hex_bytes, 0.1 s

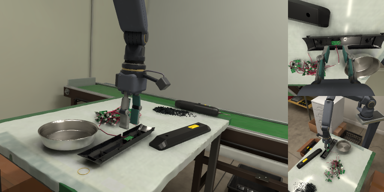R -24 197 575, -1 100 0, -51 0 -86, 38. Camera 261, 2 21 98, 100 -8 0

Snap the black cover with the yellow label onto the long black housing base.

8357AF77D8198088F7551
